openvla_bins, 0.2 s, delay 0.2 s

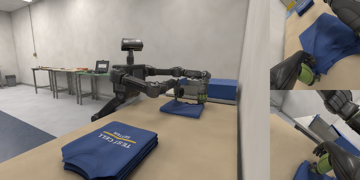R 384 67 1402, 13 90 41, 52 -41 75, 36, tips 15 21 125, 21 73 125, 4 72 125, -12 72 122, -27 75 109. L 545 92 1290, 9 93 35, 53 -35 77, 36, tips 15 -21 124, 21 -73 125, 4 -72 125, -13 -73 122, -28 -75 110. Base. Camera 1202, 0 -98 -21

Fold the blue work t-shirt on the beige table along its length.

131 125 131 125 128 129 97 128 128 128 128 128 128 128 128 128 128 128 128 128 128 128 130 124 131 126 128 129 96 128 128 128 128 128 128 128 128 128 128 128 128 128 128 128 128 128 128
